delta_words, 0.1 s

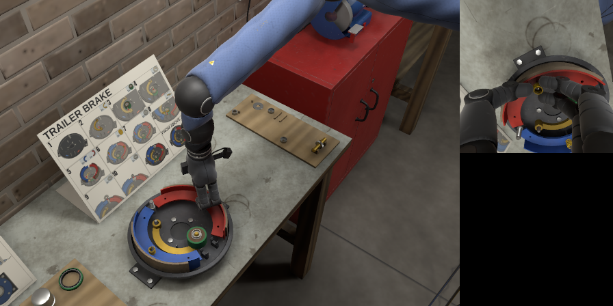R -86 1060 791, -1 100 -1, 37 0 -93, 8, tips 0 -17 158, 15 13 160, -15 14 160. Base. Camera 1140, -1 74 67, 100 1 0

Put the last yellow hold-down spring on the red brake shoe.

R right 0 open 11t500494501i500506500m500506500 B500500500
